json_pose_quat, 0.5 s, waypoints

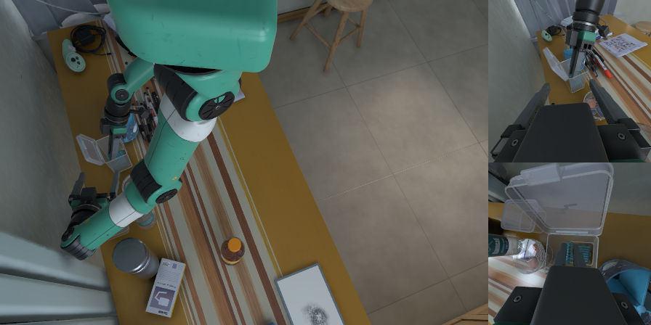R 294 85 80, 21 47 -86, 49 -81 -32, 12. L 287 185 175, 13 -83 -55, -99 -15 0, 80. Base. Camera -45 511 1179, -6 -37 -93, -100 -5 8
{"right": {"position": [0.294, 0.085, 0.080], "rotation": [0.210, -0.937, -0.228, -0.163], "gripper": 0.012}, "left": {"position": [0.287, 0.185, 0.175], "rotation": [0.308, 0.667, -0.575, 0.360], "gripper": 0.080}, "base": [0.000, 0.000, 0.000]}

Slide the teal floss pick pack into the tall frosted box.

{"right": {"position": [0.294, 0.086, 0.066], "rotation": [0.207, -0.938, -0.228, -0.161], "gripper": 0.010}, "base": [-0.001, 0.000, 0.000]}
